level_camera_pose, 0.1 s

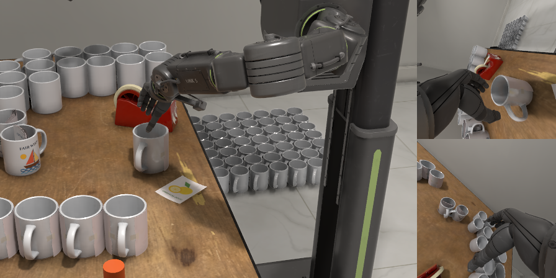R -270 502 1618, 0 100 0, -98 0 -22, 81, tips 13 -10 103, 18 89 104, 3 90 105, -11 90 102, -24 88 86. L -113 711 1384, -41 91 8, -3 8 -100, 52, tips 12 -6 105, 17 -71 105, 3 -69 105, -10 -71 102, -23 -66 93. Camera 1654, 1 48 88, 100 -2 0
R433625655500600500402500478081t500500500i500500500m500500500r500500500l500500500 L472678596459591508497508400052t500500500i500500500m500500500r500500500l500500500

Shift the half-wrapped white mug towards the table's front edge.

R433625654500600500402500478081 L472680596459591508497508400035t500490500i500511500m500505500r500510500l500499499
